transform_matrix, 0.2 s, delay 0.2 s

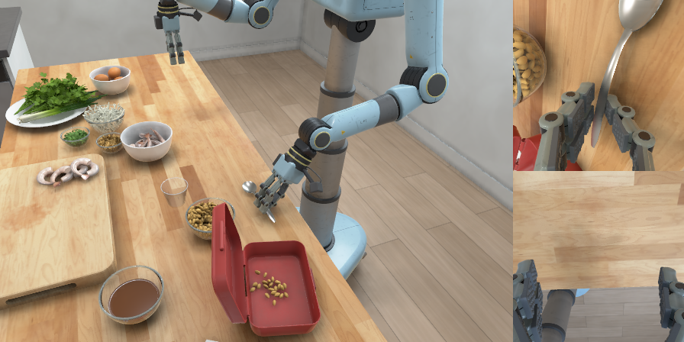R 515 -241 200, 0 0 -100, 0 -100 0, 104. L 432 379 20, 61 9 -79, -77 -19 -62, 10. Camera 732 1057 703, -30 -74 -61, -93 36 2
right matrix: 1.000 0.000 -0.001 0.515 0.000 -1.000 0.000 -0.241 -0.001 0.000 -1.000 0.200; gripper: 0.104
left matrix: 0.203 -0.765 0.611 0.432 -0.978 -0.189 0.088 0.379 0.048 -0.616 -0.787 0.020; gripper: 0.010

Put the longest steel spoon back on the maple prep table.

right matrix: 1.000 0.000 0.000 0.515 0.000 -1.000 -0.001 -0.241 0.000 0.001 -1.000 0.200
left matrix: 0.203 -0.765 0.611 0.432 -0.978 -0.189 0.088 0.379 0.048 -0.615 -0.787 0.022; gripper: 0.022
